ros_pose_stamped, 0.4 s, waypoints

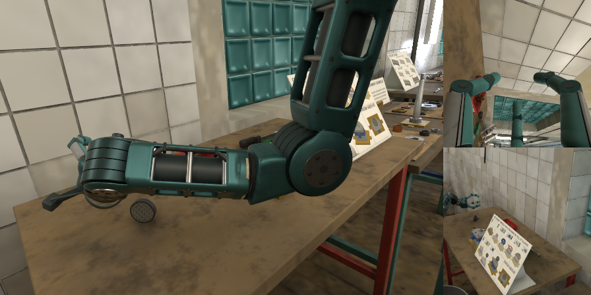R 462 266 162, 98 -21 6, -12 -27 96, 68, tips 0 -42 153, 36 21 153, -36 21 152. Base. Camera -118 351 346, 79 -51 -34, -56 -82 -8
pose: {position: {x: 0.4619, y: 0.2657, z: 0.1618}, orientation: {x: 0.591, y: 0.349, z: 0.534, w: 0.494}}
gripper: {position: 0.0675}
thumb: {thumb_x: 0.0000, thumb_y: -0.0423, thumb_z: 0.1529}
index: {index_x: 0.0362, index_y: 0.0209, index_z: 0.1526}
middle: {middle_x: -0.0364, middle_y: 0.0210, middle_z: 0.1524}
base: {forward: 0.0000, left: 0.0000, turn_left: 0.000}

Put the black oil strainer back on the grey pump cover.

pose: {position: {x: 0.4352, y: 0.2422, z: 0.1367}, orientation: {x: 0.704, y: 0.147, z: 0.534, w: 0.444}}
gripper: {position: 0.0676}
thumb: {thumb_x: 0.0000, thumb_y: -0.0424, thumb_z: 0.1529}
index: {index_x: 0.0360, index_y: 0.0207, index_z: 0.1525}
middle: {middle_x: -0.0361, middle_y: 0.0208, middle_z: 0.1523}
